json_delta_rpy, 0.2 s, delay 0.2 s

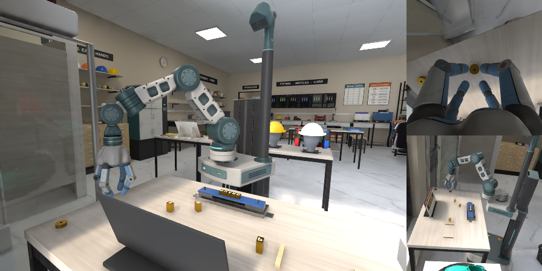R 600 19 52, 0 0 -100, -72 70 0, 40, tips 0 -29 157, 30 0 158, 0 30 158, -30 0 158. Base. Camera 765 706 324, -62 -77 -12, -78 63 1

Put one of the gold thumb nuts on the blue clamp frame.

{"arm": {"position": {"x": 0.1, "y": 0.1, "z": -6.6}}}
